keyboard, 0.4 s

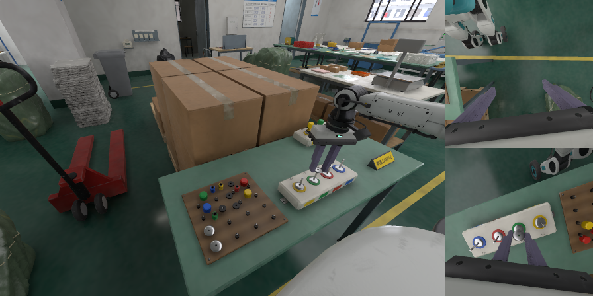R 348 426 459, 0 100 0, -100 0 2, 33. L -479 247 0, 0 100 0, -82 0 -58, 128. Base. Camera 528, 0 59 81, 100 0 0

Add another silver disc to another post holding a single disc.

R> f7 x6
